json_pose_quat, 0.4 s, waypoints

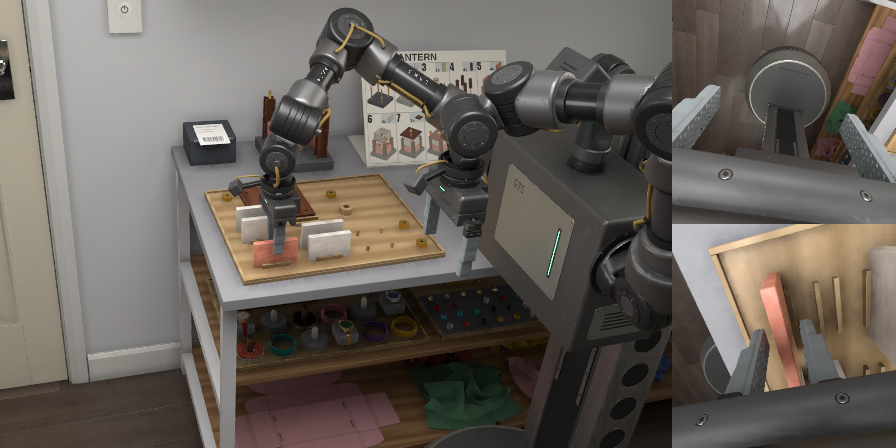R 517 -317 61, 0 0 -100, 1 -100 0, 30. L 370 112 307, 0 0 -100, 0 -100 0, 110. Base. Camera 933 1040 982, -32 -79 -52, -94 33 8
{"right": {"position": [0.517, -0.317, 0.061], "rotation": [0.000, -1.000, -0.006, 0.000], "gripper": 0.030}, "left": {"position": [0.370, 0.112, 0.307], "rotation": [0.001, 1.000, 0.000, 0.000], "gripper": 0.110}, "base": [0.000, 0.000, 0.000]}

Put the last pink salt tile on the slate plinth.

{"right": {"position": [0.517, -0.316, 0.060], "rotation": [0.001, -1.000, -0.007, -0.001], "gripper": 0.000}, "base": [0.001, 0.000, 0.000]}
